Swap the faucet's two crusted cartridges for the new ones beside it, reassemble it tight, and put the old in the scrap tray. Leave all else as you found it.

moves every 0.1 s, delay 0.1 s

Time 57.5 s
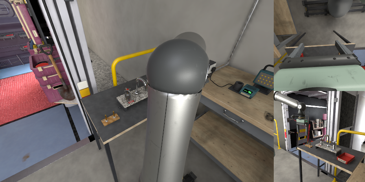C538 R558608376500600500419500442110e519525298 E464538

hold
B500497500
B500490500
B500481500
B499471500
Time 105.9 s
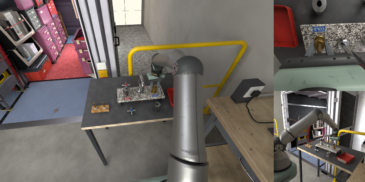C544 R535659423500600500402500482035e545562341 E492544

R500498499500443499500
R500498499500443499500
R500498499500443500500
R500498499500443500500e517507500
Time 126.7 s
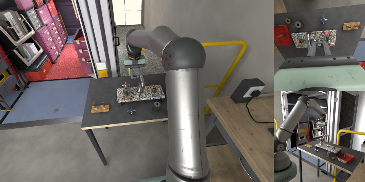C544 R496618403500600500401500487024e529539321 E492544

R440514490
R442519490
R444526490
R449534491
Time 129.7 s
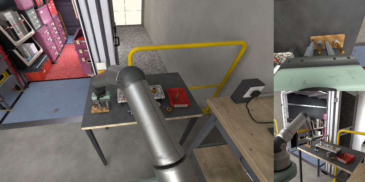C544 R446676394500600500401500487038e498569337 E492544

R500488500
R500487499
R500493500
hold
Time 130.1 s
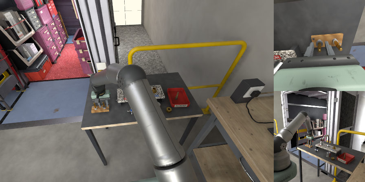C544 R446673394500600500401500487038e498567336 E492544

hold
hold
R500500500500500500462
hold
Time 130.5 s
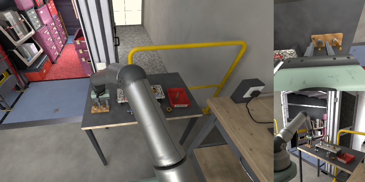C544 R446672394500600500401500487037e499567336 E492544

hold
hold
R500493500
R500479500
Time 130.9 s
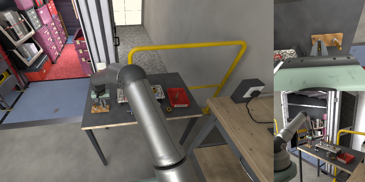C544 R446672394500600500401500487010e499567336 E492544

R506463501
R514450505
R524445508
R533447511
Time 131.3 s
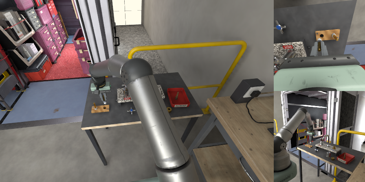C544 R450654395500600501401500487010e502559333 E492544

R539452513
R543456515
R545459515e528486495
R548461516
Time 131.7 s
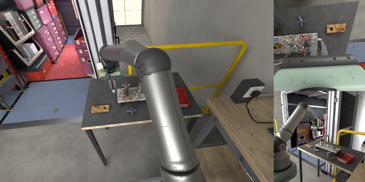C544 R468633401500600500401500487010e514549328 E492544

R550463517
R550464517
R551467517
R553470518
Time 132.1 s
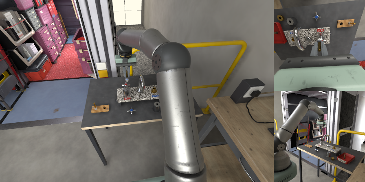C544 R491616408500600500401500487010e525544326 E492544

R555477519
R558487520
R556502519
R551520517
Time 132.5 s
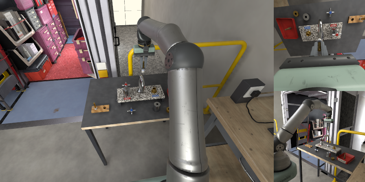C544 R516608417500600500401500487010e534545327 E492544

R541538514
R530551510
R519558507
R511559504
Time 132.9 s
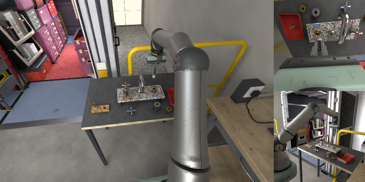C544 R531623422500600500401500487010e542551333 E492544

R505551502e507515511
R502537500
R501522500
hold
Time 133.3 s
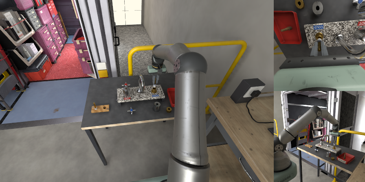C544 R535646423500600500401500487010e545557337 E492544

hold
R499499500
hold
hold
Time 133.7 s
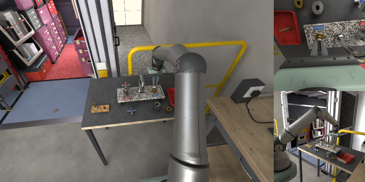C544 R535647423500600500401500487010e545558338 E492544

R500510500
R500520500
R500521501
R500516500
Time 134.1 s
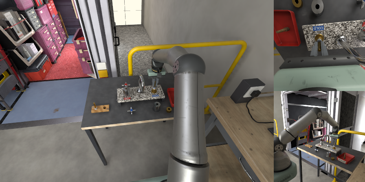C544 R535653423500600500401500487010e545559339 E492544

R500508500
hold
hold
R500502500500501500516
hold
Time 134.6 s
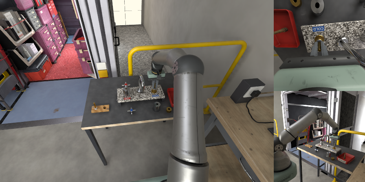C544 R535656423500600500401500487010e545561340 E492544

hold
R500499500
R500492500
R500479500
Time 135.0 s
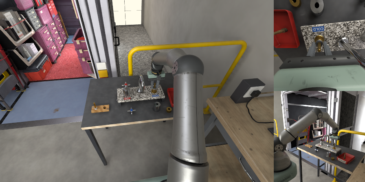C544 R535656423500600500401500488026e545561340 E492544

R501467498500500500524
R503462495
R510470487
R519488474
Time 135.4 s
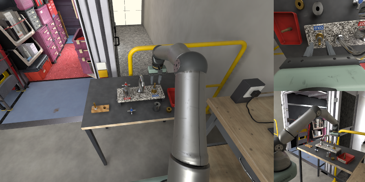C544 R535643422500600501401500488051e545555336 E492544

R526506463
R530520457
R531531456
R529538459
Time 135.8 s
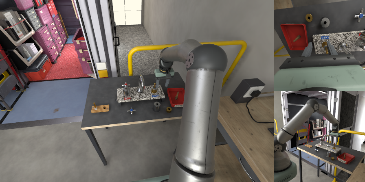C544 R546644407500600501401500488050e550545326 E492544

R525544466e517501497
R519549474
R512545483
R505535491
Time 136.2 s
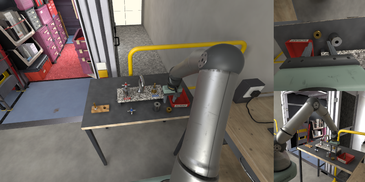C544 R557664391500600501401500488050e557545324 E492544

R502521496
R501508499
hold
R500500501
